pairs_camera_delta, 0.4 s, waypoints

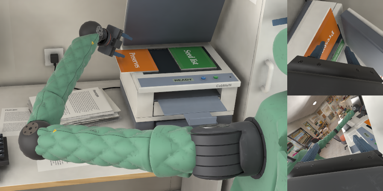R 470 -249 1597, -96 19 -19, -21 -7 98, 110. L -74 -196 1916, 56 16 81, 40 -91 -10, 65. Camera 1044, 4 -87 -49

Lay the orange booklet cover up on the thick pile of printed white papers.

R: position x=-1 y=+0 z=-1 rotation rx=+0.1 ry=+0.0 rz=+0.0 | L: position x=-50 y=+27 z=+0 rotation rx=+13.6 ry=+5.8 rz=-7.0
